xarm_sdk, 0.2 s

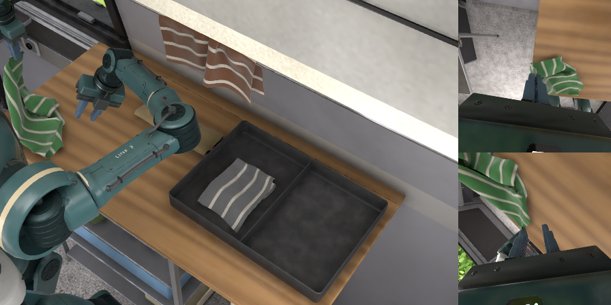R 396 70 106, -33 41 -85, 67 -54 -51, 30. L 409 334 159, 1 0 -100, -9 -100 0, 3. Base. Camera -254 -878 1290, 50 38 -78, 60 -80 0
right.set_servo_cartesian([396.2, 69.8, 105.5, -149.1, -5.4, 47.7])
right.set_gripper_position(235)
left.set_servo_cartesian([408.9, 334.2, 158.6, -179.8, -0.3, -5.4])
left.set_gripper_position(20)
base.move(0.0, 0.0, 0.0)

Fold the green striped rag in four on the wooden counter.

right.set_servo_cartesian([394.9, 98.0, 90.1, -144.8, -3.5, 43.3])
left.set_servo_cartesian([408.9, 334.2, 158.5, -179.9, -0.3, -5.3])
left.set_gripper_position(11)
base.move(0.0, -0.1, 0.0)
